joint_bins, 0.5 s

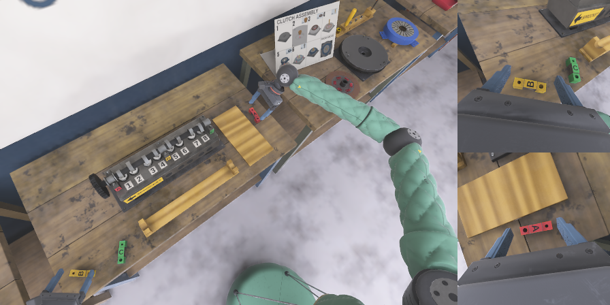R joints 59 56 -60 83 -81 76 -63, 859 -423 62, 8 50 -87, 99 -15 0, 90. L joints 4 84 -23 112 106 -23 145, 694 506 62, 63 -51 -59, -62 -78 0, 90. Torso joints 578. Base. Camera 481 119 983, 28 -30 -91, -59 -80 8

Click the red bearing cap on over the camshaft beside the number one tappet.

127 127 128 127 129 127 126 208 127 127 128 127 129 129 125 208 128 128 128 128
